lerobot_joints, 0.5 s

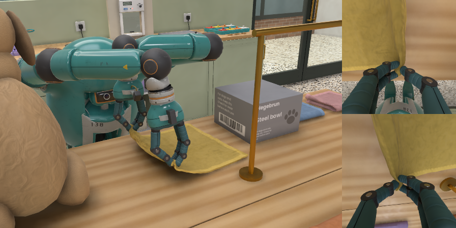R joints 133 27 -89 45 106 -83 -45, 669 14 65, 16 7 -98, -1 100 7, 0, tips 0 -8 145, 12 6 146, -12 5 147. L joints 127 43 -71 103 -75 95 -4, 431 -6 68, 0 0 -100, -7 -100 0, 0, tips 0 9 145, 12 -6 146, -12 -6 146. Torso joints 364. Camera 1281 -290 463, -83 41 -38, 45 89 -3
{"right_j1.pos": 133.1, "right_j2.pos": 27.4, "right_j3.pos": -89.4, "right_j4.pos": 44.7, "right_j5.pos": 106.1, "right_j6.pos": -83.2, "right_j7.pos": -44.7, "right_grip.pos": 0, "right_thumb_x.pos": 0.0, "right_thumb_y.pos": -8.1, "right_thumb_z.pos": 145.2, "right_index_x.pos": 11.5, "right_index_y.pos": 6.0, "right_index_z.pos": 146.3, "right_middle_x.pos": -11.5, "right_middle_y.pos": 5.4, "right_middle_z.pos": 147.1, "left_j1.pos": 127.4, "left_j2.pos": 43.4, "left_j3.pos": -71.1, "left_j4.pos": 103.3, "left_j5.pos": -74.5, "left_j6.pos": 95.2, "left_j7.pos": -4.4, "left_grip.pos": 0, "left_thumb_x.pos": 0.0, "left_thumb_y.pos": 8.8, "left_thumb_z.pos": 145.3, "left_index_x.pos": 11.5, "left_index_y.pos": -6.4, "left_index_z.pos": 146.3, "left_middle_x.pos": -11.5, "left_middle_y.pos": -6.5, "left_middle_z.pos": 145.9, "t1.pos": 363.7}

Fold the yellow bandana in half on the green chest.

{"right_j1.pos": 131.1, "right_j2.pos": 26.9, "right_j3.pos": -89.3, "right_j4.pos": 43.5, "right_j5.pos": 105.6, "right_j6.pos": -83.5, "right_j7.pos": -46.0, "right_grip.pos": 0, "right_thumb_x.pos": 0.0, "right_thumb_y.pos": 18.4, "right_thumb_z.pos": 129.0, "right_index_x.pos": 11.5, "right_index_y.pos": -14.6, "right_index_z.pos": 135.5, "right_middle_x.pos": -11.5, "right_middle_y.pos": -17.9, "right_middle_z.pos": 134.4, "left_j1.pos": 125.6, "left_j2.pos": 41.8, "left_j3.pos": -72.5, "left_j4.pos": 103.4, "left_j5.pos": -77.0, "left_j6.pos": 93.3, "left_j7.pos": -3.6, "left_grip.pos": 0, "left_thumb_x.pos": 0.0, "left_thumb_y.pos": -17.9, "left_thumb_z.pos": 128.9, "left_index_x.pos": 11.5, "left_index_y.pos": 14.4, "left_index_z.pos": 135.1, "left_middle_x.pos": -11.5, "left_middle_y.pos": 13.0, "left_middle_z.pos": 136.0, "t1.pos": 363.7}
